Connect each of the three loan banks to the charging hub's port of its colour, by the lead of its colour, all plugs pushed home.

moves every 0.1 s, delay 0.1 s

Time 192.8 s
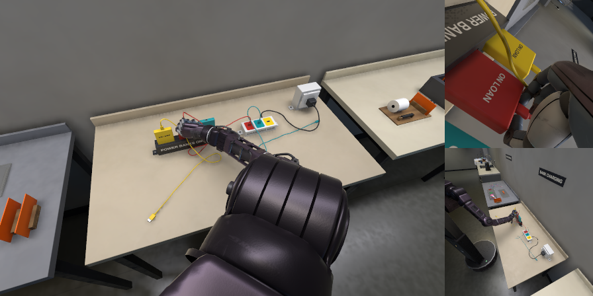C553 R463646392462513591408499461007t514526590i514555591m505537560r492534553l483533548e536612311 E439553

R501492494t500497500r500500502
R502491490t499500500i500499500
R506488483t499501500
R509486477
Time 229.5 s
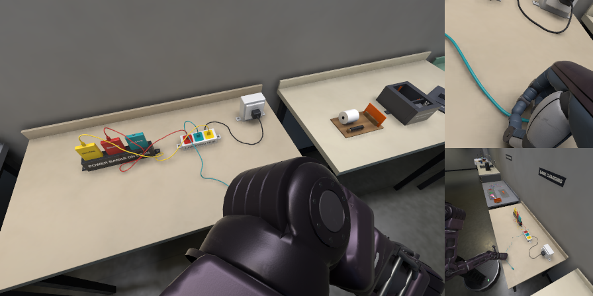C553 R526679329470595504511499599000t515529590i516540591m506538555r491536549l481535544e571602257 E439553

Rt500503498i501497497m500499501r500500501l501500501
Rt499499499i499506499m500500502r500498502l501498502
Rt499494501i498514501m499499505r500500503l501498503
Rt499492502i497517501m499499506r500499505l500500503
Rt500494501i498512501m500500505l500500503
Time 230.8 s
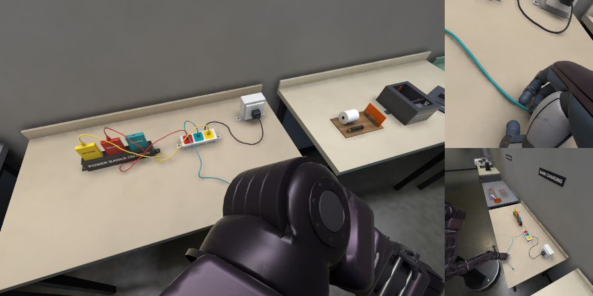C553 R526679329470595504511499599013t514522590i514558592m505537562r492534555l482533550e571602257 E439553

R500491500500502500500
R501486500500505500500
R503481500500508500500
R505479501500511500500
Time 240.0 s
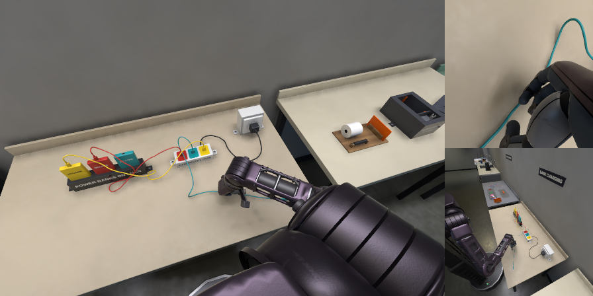C553 R511670328549583526415552494013t514522590i514558592m505537562r492534555l482533550e566610291 E462553

R517502503492443482500e503476534
R524502504490444483500e504474531
R530501504487447484500e506472528
R534499504484450485500e505470526
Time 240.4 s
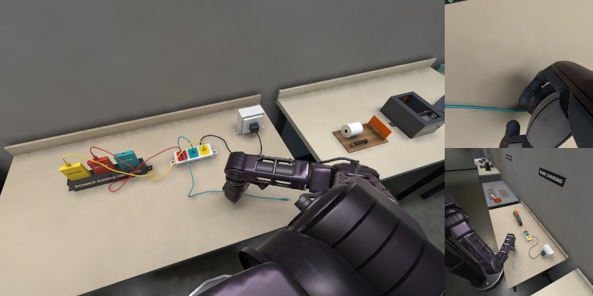C553 R518670331539578549453563438013t514522590i514558592m505537562r492534555l482533550e567602301 E462553

R534498502481455487500e503470525
R529498498479464490500e498473523
R519498493479478493500e493477522
R510497492481489495500e490481520
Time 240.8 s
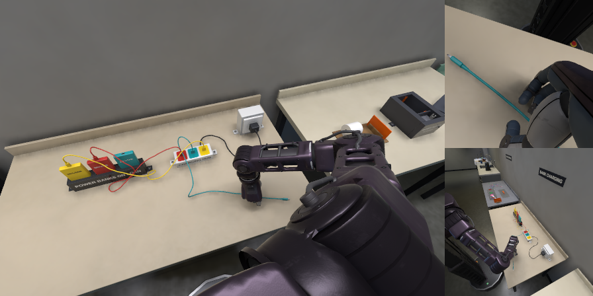C553 R531670330524587543510542410013t514522590i514558592m505537562r492534555l482533550e567588313 E462553

R508496493484495496500e489483518
R510494495486498497500e491482516
R512492497487501497500e492482514
R513490499488502497500e494482512
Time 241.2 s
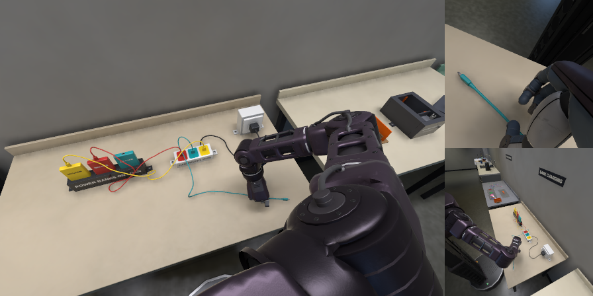C553 R535669328526593527516524404013t514522590i514558592m505537562r492534555l482533550e565583319 E462553

R513489500490503498500e496483510
R514489501492504498500e498483508
R514489502493505498500e498484507
R513489503494505498500e498485506
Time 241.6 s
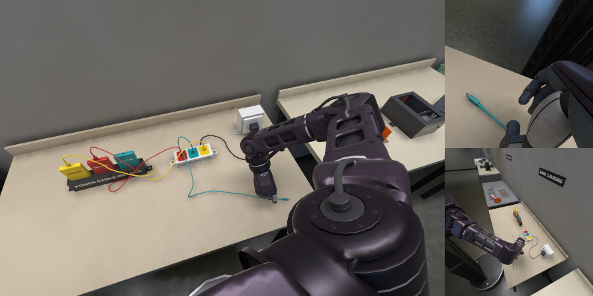C553 R541664327530595513511510401013t514522590i514558592m505537562r492534555l482533550e563575323 E462553

R511490503495505499500e498488505
R510490502495505500500e499489504
R509491502496505500500e500489503
R508492502498505500500e501491502
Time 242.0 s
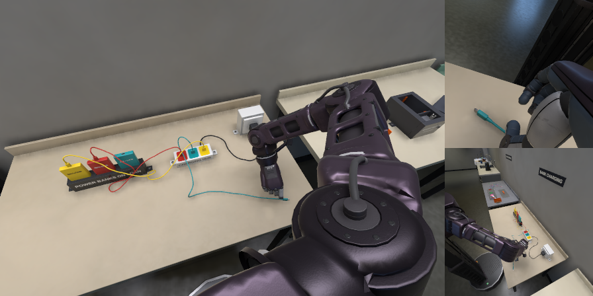C553 R546660328531595504504503400013t514522590i514558592m505537562r492534555l482533550e562570325 E462553

R506493502498504500500e501493501
R505494502499503500500e501494501
R503496501499502500500e500496501
R502497500499502500500e501498500
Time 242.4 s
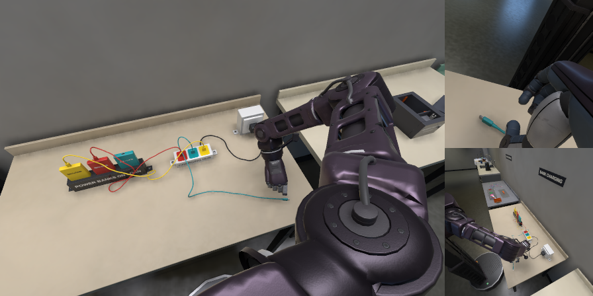C553 R549658330531595500499501400013t514522590i514558592m505537562r492534555l482533550e563566326 E462553

Re500499500
hold
hold
hold
hold
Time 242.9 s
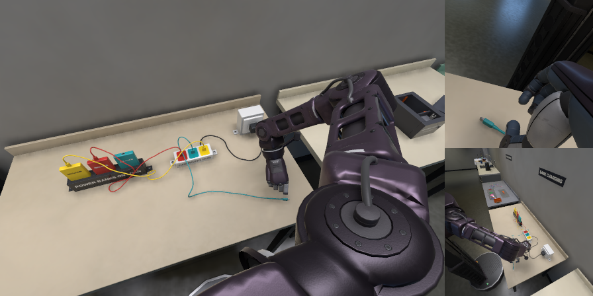C553 R549658330531595499498500400013t514522590i514558592m505537562r492534555l482533550e563566326 E462553

hold
hold
R500499498
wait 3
R499505499
R500510499
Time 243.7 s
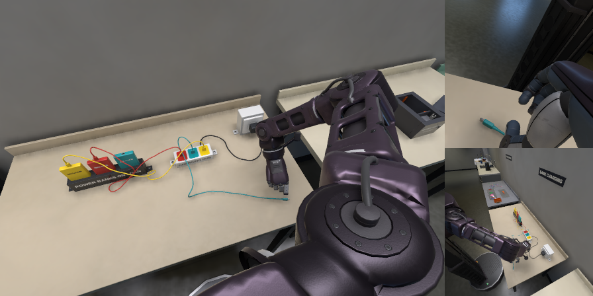C553 R549658329531595499498500400013t514522590i514558592m505537562r492534555l482533550e563565326 E462553

R500518499
R499522499501500499500
R499520499
R499514500
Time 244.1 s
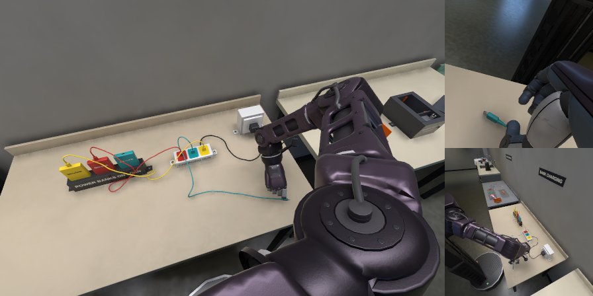C553 R549666329532595499498500400013t514522590i514558592m505537562r492534555l482533550e558571326 E462553

R499507499
hold
hold
hold
R503505498500501500500
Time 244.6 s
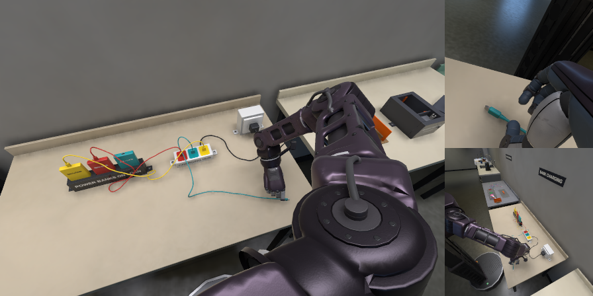C553 R549668329531595499498500400013t514522590i514558592m505537562r492534555l482533550e557573327 E462553

R507511496
R510517494500502501500
R511519494500503501500
R508518496
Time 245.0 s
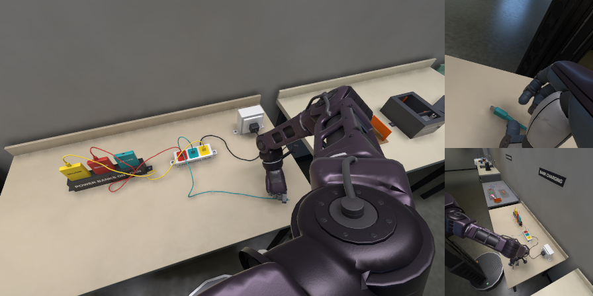C553 R552672328531595499496500400013t514522590i514558592m505537562r492534555l482533550e557575326 E462553

R502514498
R500509501
R500505503
R500501504
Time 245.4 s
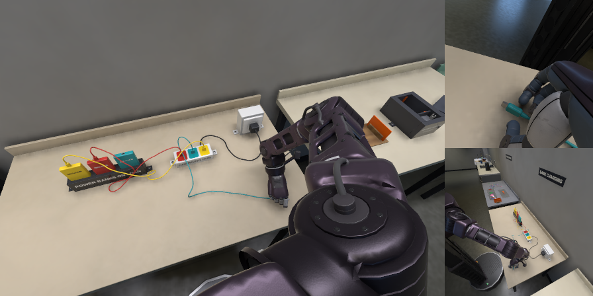C553 R554679328531595498494500400013t514522590i514558592m505537562r492534555l482533550e555581325 E462553

R500500505
R500499504
R499499503
R499499501
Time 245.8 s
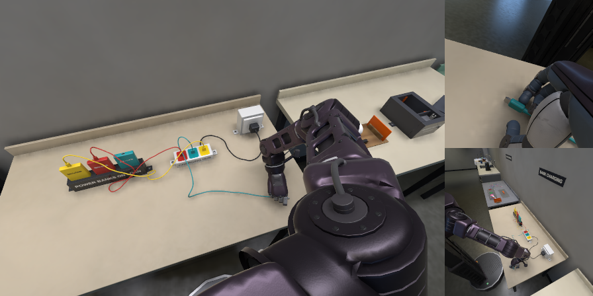C553 R554679330530595498494500400013t514522590i514558592m505537562r492534555l482533550e554581325 E462553

hold
hold
R500500497500501500500
R500501496
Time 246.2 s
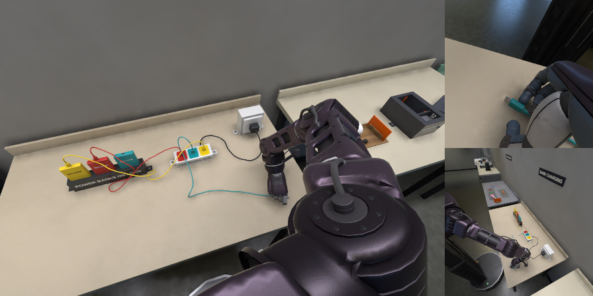C553 R554679330530595498494500400013t514522590i514558592m505537562r492534555l482533550e554581325 E462553

R500501494500502499500
R499501493e499498501
R499501493500502500500
R499500495
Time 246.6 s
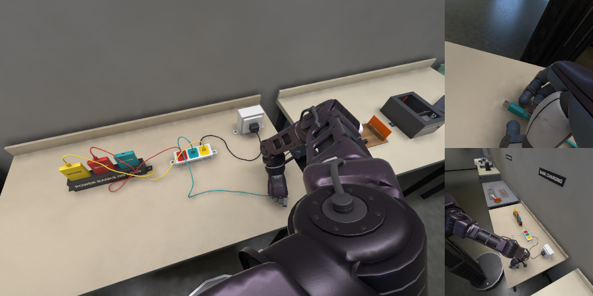C553 R554680328531595497492500400013t514522590i514558592m505537562r492534555l482533550e554581325 E462553

R500500497500501500500
hold
hold
R499499499
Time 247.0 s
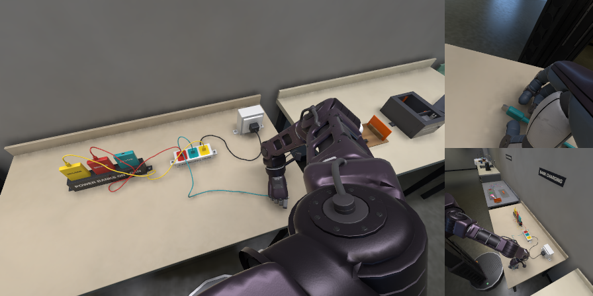C553 R554680327531595497490500400013t514522590i514558592m505537562r492534555l482533550e554581325 E462553

hold
Rt500505500i500495500
hold
Ri500495500
Ri501495500
Ri501495500
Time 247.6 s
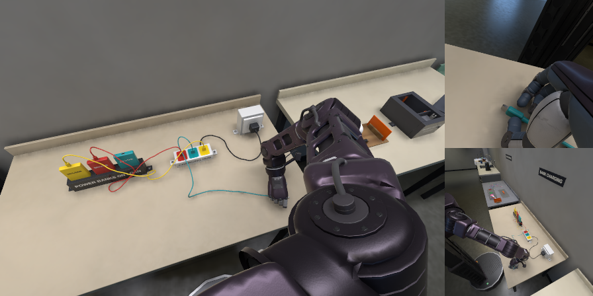C553 R554680327531595497490500400006t514526590i515553592m505537562r492534555l482533550e554581325 E462553

Rt500496500i501495500
Rt500496500i500495500
Ri500495499
Rt501500500i500498499
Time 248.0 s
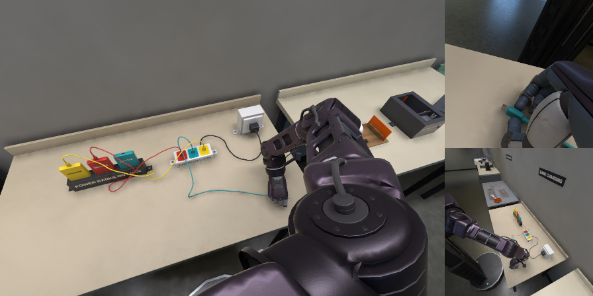C553 R554680327531595497490500400005t514523590i515546592m505537562r492534555l482533550e554581325 E462553

Rt501504499i501498498m500500499r500500499
Rt500504500i500497500m499500500r500499500
Rt499505500m500500501r500500501
Rt500505501m500500501
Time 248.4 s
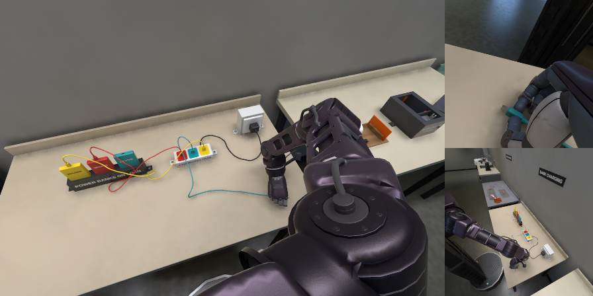C553 R554680327531595497490500400001t515526590i516544591m505536562r492533555l482533550e554581325 E462553

Rt500503499i500498499m500501500r500501500
Rt501505497i501495496m500500498r500500498l500500498
Rt501508495i502492494m500500497l501500498
Rt501507496i502493495r500500497
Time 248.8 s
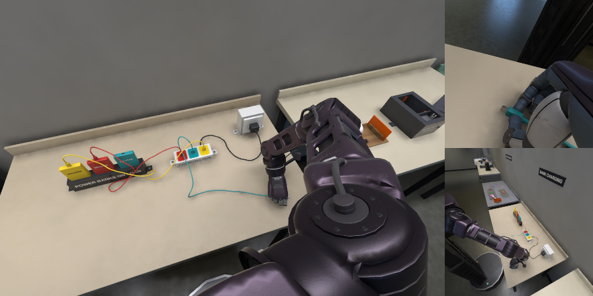C553 R554680327531595497490500400000t515528590i516543591m505537561r492534555l482533549e554581325 E462553

Rt501509496i502491495m500500497l501500498
Rr500500498
Rm500500497r500500498l500500498
R500499500502500500500
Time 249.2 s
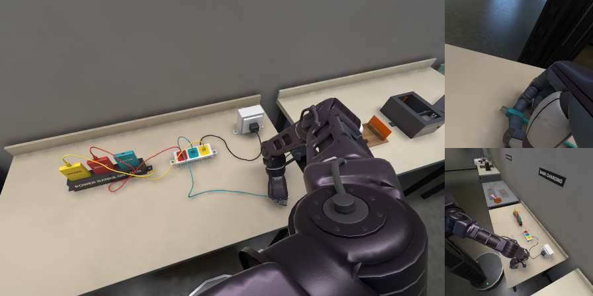C553 R554680327531595497490500400000t515528590i516543592m505537558r492534552l482533546e554581325 E462553

R500499500505500499500m500500497r500500498l500500498
R500498499509500499500
R500498498513500498500m500500498r500500498l500501498
R499498498517500498500e518487496
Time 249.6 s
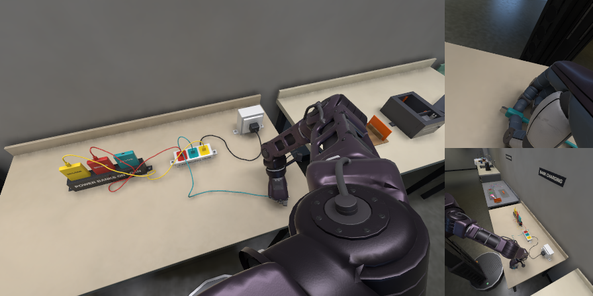C553 R554679327532595505491509401000t514528590i516543592m505537555r492534550l482533545e556579325 E462553

R499499498518500498500m500501498r500501498
R499499499518500499500
R499499499518500499500e513495495
R499499499518500499500
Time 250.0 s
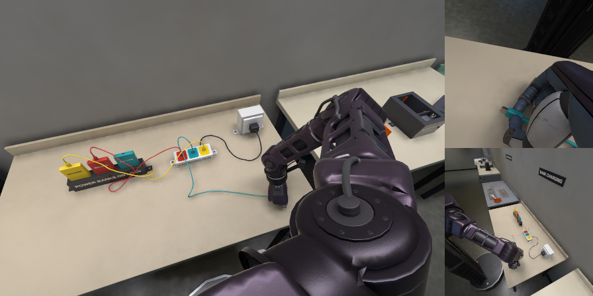C553 R554679328535588532491537407000t514528590i516543592m505538553r492534548l482534543e564573323 E462553

R500500499518500498500
R500500499516500498500
R500501500512500499500i502492494r500501499l500501499
R500502501508500500500
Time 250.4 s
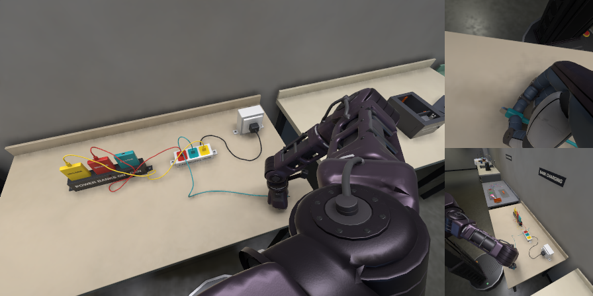C553 R554678328536579549492555417000t514528590i516542592m505538553r492535548l482534543e566573322 E462553

hold
hold
hold
R500502502t501505498i501496497
R500501501t500501500i500501500
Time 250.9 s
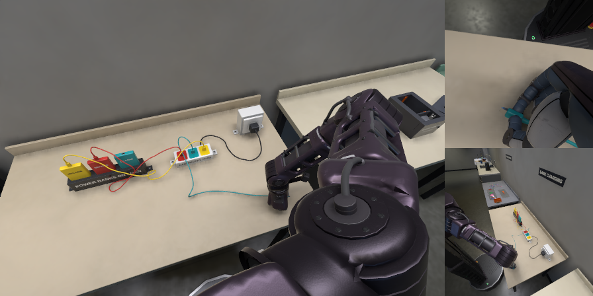C553 R554678328536577552492558419000t514527590i516542591m505538553r492535547l482535543e567573322 E462553

Rt500498500i500502500
R500500500500500499500t500496500i499505501
R500500499496500500500t499490499i498516500m500499502r500500501l500500501
R500500499491500500500t499489500i497519500m500499506r500498503l500498504
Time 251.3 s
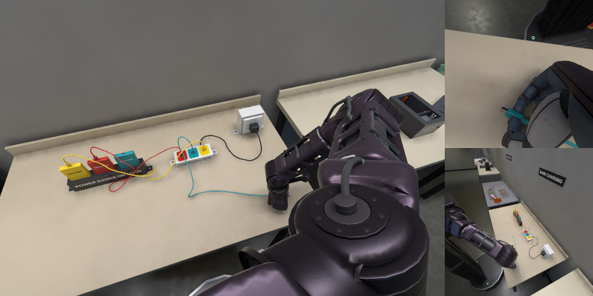C553 R554678328536577552492559419003t514525590i516543591m505538553r492535547l482535543e567573322 E462553

R500500500487500500500t499497500i497519501m500499506r500499505l500499503e499502500
R500501500485500501500t500504500i497517502m500500505l501499505
R501502500484500501500i498513502m500500504r500500502
R500502501483500501500t501503500i498510502m500500503r500500502l500499503
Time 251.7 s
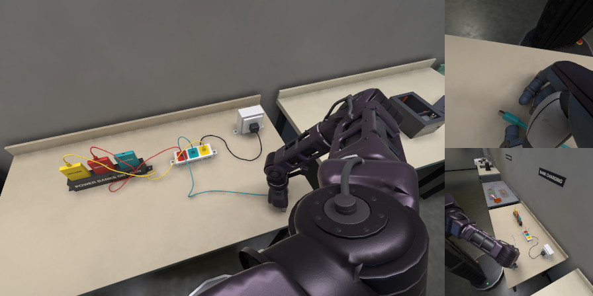C553 R554678328535586537491542410016t514520590i514560590m505536559r492534552l482534547e566573322 E462553

R500502501483500501500i499506502
R499501500483500501500i499501502r500500502
R499501500483500501500i500499501l500500501
R499501499484500502500i501494500r500500502
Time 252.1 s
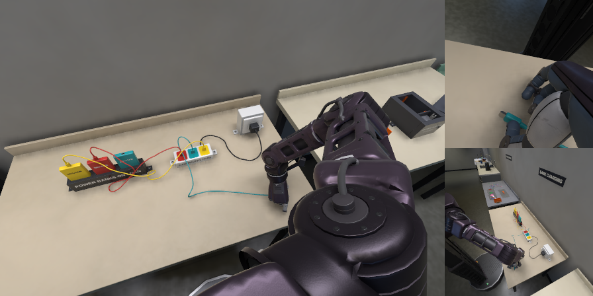C553 R554678327533593518491522403017t514521590i513566592m505536562r492534554l482533549e563576323 E462553

R498501499486500502500i501493499
R499500499489500501500i501494499
R499500500494500501500
Ri500498500
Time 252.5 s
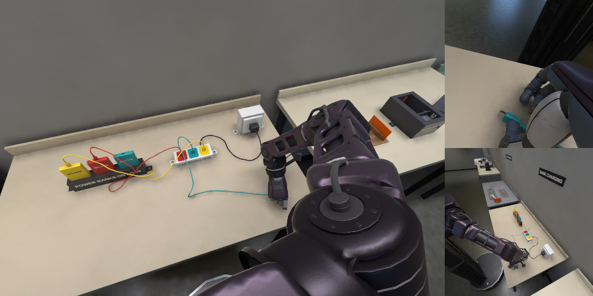C553 R554679327531595498490501400013t514521590i514559591m505536562r492534555l482533550e557582323 E462553

hold
hold
hold
hold
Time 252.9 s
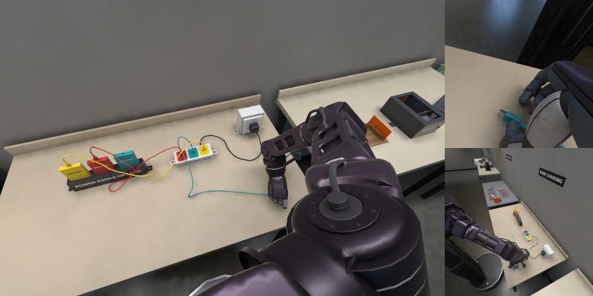C553 R554679327530595497490500400013t514521590i514557591m505536562r492534555l482533550e557582323 E462553

R500500500503499499500
R500500502506499498500
R500501502507499498500
R500501502507499499500
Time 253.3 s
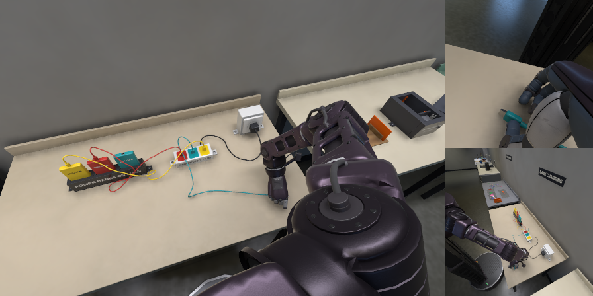C553 R554679328532595502491505401013t514521590i514557591m505536562r492534555l482533550e558580323 E462553

hold
R499499500502500500500
hold
hold
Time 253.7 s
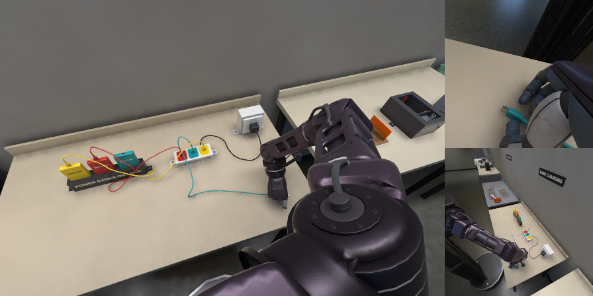C553 R554680328532594507492511401013t514521590i514557591m505536562r492534555l482533550e559580323 E462553

R500500499
hold
Ri500499500
Rt500504500i500495500
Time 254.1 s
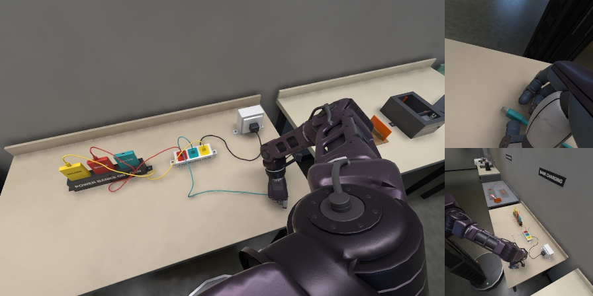C553 R554680328532594508492511401013t514521590i514557591m505536562r492534555l482533550e559580323 E462553

hold
Rt500504500i500495500
Ri500495500
Rt500502500i501495500
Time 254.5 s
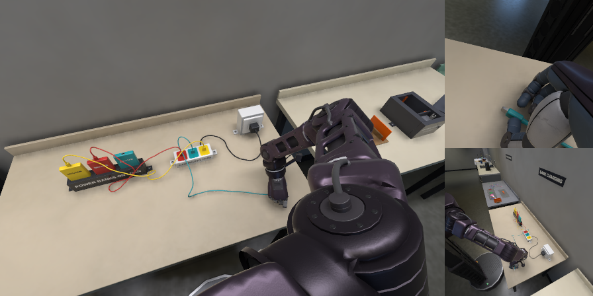C553 R554680328532594508492511401007t514525591i515553592m505536562r492534555l482533550e559580323 E462553

Rt500497500i501495500
Ri501495500
Ri500495500
Rt500500499i500499500
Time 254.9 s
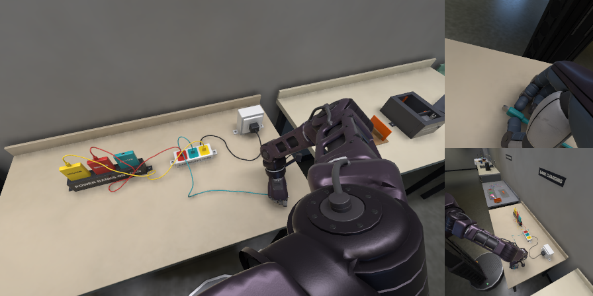C553 R554680328532594508492511401005t514524591i516546592m505536562r492534555l482533550e559580323 E462553

Rt500504499i500498498r500500499l501500499
Rt500505500i500498499r499500500l501500500
hold
Rt500499500i500501500
